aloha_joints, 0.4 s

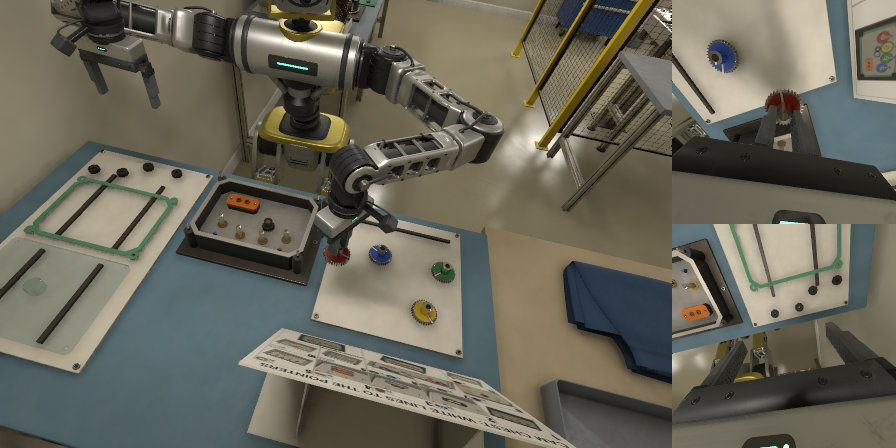R joints 126 79 -91 127 -64 115 -124, 282 -319 258, 0 -5 -100, -5 -100 5, 110. L joints 93 43 -88 97 93 -93 -71, 466 190 126, 0 0 -100, 82 -58 0, 20. Torso joints 407. Base. Camera 873 196 692, -63 -3 -77, -17 98 11
[1.628, 0.751, -1.543, 1.694, 1.615, -1.632, -1.242, 0.18, 2.198, 1.377, -1.586, 2.217, -1.115, 2.002, -2.167, 1.00, 0.407, 0.000, 0.000, 0.000]

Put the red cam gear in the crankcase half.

[1.641, 0.633, -1.540, 1.771, 1.645, -1.631, -1.744, 0.13, 2.203, 1.373, -1.582, 2.211, -1.109, 2.009, -2.166, 1.00, 0.404, 0.000, 0.000, 0.000]
